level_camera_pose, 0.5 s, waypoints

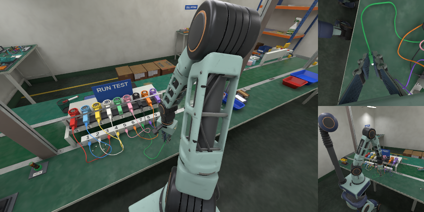R 44 641 398, 1 100 1, -84 0 54, 11. Base. Camera 718, 0 67 74, 100 0 0
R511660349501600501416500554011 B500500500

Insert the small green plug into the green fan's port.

R483650342500600502402500522000
